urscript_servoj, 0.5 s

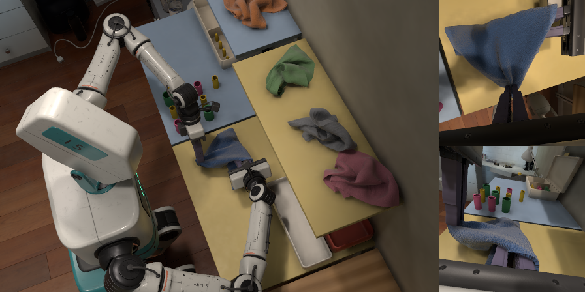R joints 62 26 -84 86 117 -34 -61, 467 123 66, 0 89 -45, 100 0 0, 12. L joints 105 56 -115 127 -78 58 -116, 341 136 87, -6 -35 -94, 2 -94 35, 4. Torso joints 300. Base. Camera 267 -600 1515, 9 46 -88, 93 -35 -9
servoj([1.0874, 0.4462, -1.4656, 1.5021, 2.0428, -0.5851, -1.0564]) # right
rq_move(230) # right
servoj([1.8363, 0.9809, -2.0067, 2.2129, -1.3628, 1.0135, -2.0226]) # left
rq_move(246) # left
set_torso([0.300])
set_base([0.000, 0.000, 0.0000])

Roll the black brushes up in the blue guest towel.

servoj([1.0771, 0.5035, -1.4383, 1.5362, 2.0557, -0.6158, -1.0757]) # right
servoj([1.8333, 0.9840, -2.0101, 2.2266, -1.3743, 1.0099, -2.0106]) # left
rq_move(255) # left
set_base([0.000, 0.000, -0.0001])
